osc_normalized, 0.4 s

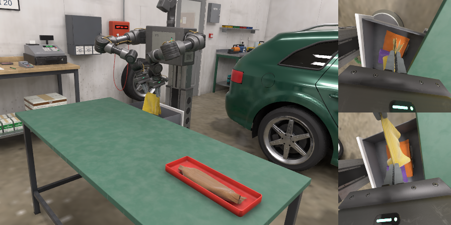R 266 -36 911, -12 37 -92, 97 -16 -19, 2. L 284 93 913, -20 -2 -98, 97 -16 -19, 4. Base. Camera 1719 1245 1389, -77 -56 -31, -60 80 5

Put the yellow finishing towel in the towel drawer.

[-0.328, 0.054, -0.196, 0.007, 0.123, 0.009, 0.93, -0.310, 0.056, -0.202, 0.009, 0.125, 0.007, 0.90, 0.000, 0.000, 0.000]
